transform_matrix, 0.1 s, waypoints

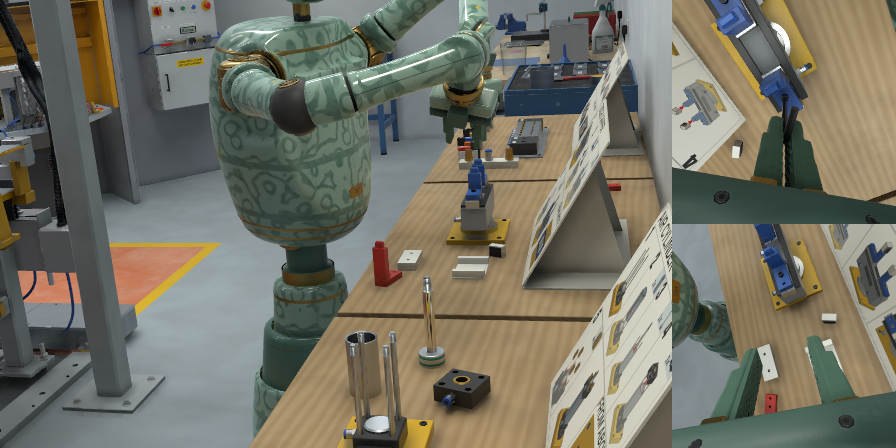R 493 -193 258, -26 56 -79, 97 15 -21, 42. L 411 88 202, 1 -1 -100, -88 48 -1, 4. Base. Camera 1147 -1761 610, -49 82 -28, 87 49 -9
right matrix: 0.000 0.966 -0.258 0.493 0.817 0.149 0.557 -0.193 0.576 -0.210 -0.790 0.258; gripper: 0.042
left matrix: -0.482 -0.876 0.006 0.411 -0.876 0.482 -0.008 0.088 0.004 -0.009 -1.000 0.202; gripper: 0.004
base: 0.000 0.000 0.000

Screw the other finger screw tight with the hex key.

right matrix: -0.011 0.967 -0.255 0.493 0.817 0.155 0.556 -0.193 0.577 -0.202 -0.791 0.258
left matrix: -0.489 -0.872 0.006 0.412 -0.872 0.489 -0.007 0.088 0.003 -0.009 -1.000 0.189; gripper: 0.000
